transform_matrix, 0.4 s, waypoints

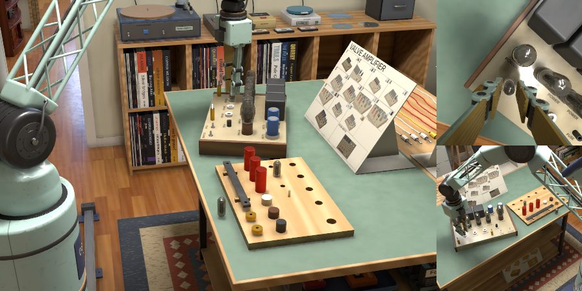R 682 524 106, 0 0 -100, 24 -97 0, 29. Camera 233 -1270 809, 19 87 -45, 98 -22 0
matrix: 0.971 0.238 0.000 0.682 0.238 -0.971 -0.001 0.524 0.000 0.001 -1.000 0.106; gripper: 0.029

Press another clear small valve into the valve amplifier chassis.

matrix: 0.971 0.238 -0.001 0.683 0.238 -0.971 -0.001 0.515 -0.001 0.001 -1.000 0.191
